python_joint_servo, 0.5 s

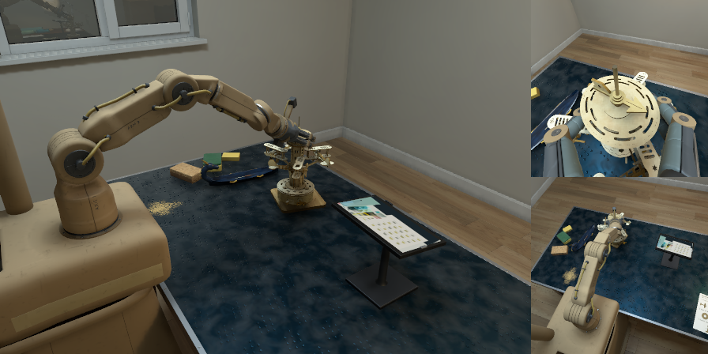R joints -1 59 65 78 22 -12, 638 81 964, 77 33 -55, 40 -92 0, 61, tips 0 -38 122, 10 38 123, -10 36 123. Torso joints 447. Camera -6 -786 1399, 47 76 -46, 85 -53 -1
arm.servo_j([-0.011, 1.027, 1.126, 1.370, 0.385, -0.212])
arm.gripper.move(0.061)
arm.move_thumb(0.000, -0.038, 0.122)
arm.move_index(0.010, 0.038, 0.123)
arm.move_middle(-0.010, 0.036, 0.123)
torso.move(0.447)

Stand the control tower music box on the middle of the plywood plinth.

arm.servo_j([-0.047, 1.194, 0.858, 1.093, 0.402, 0.079])
arm.gripper.move(0.046)
arm.move_thumb(0.000, -0.034, 0.122)
arm.move_index(0.010, 0.036, 0.123)
arm.move_middle(-0.010, 0.032, 0.123)
